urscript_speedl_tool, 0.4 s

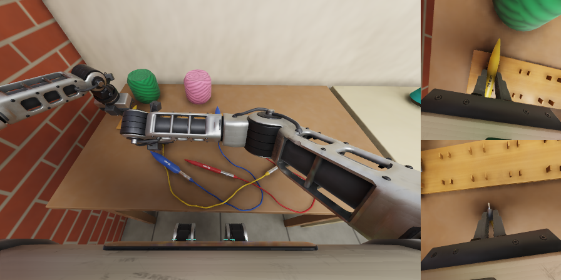R -178 431 306, -4 90 43, 99 0 10, 11. L -344 423 433, 1 97 26, 100 0 -3, 18. Base. Head 0 54. Camera 450, 0 81 59, 100 0 0

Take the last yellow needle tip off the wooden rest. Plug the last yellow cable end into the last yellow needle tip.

speedl(in_tool([0.015, 0.002, -0.026, 0.27, -0.01, -0.36]), a=5) # right
rq_move(255) # right
speedl(in_tool([0.013, 0.004, -0.079, 0.03, 0.00, -0.12]), a=5) # left
rq_move(255) # left
set_base([0.000, 0.000, 0.000])
set_head([0.00, 0.00])
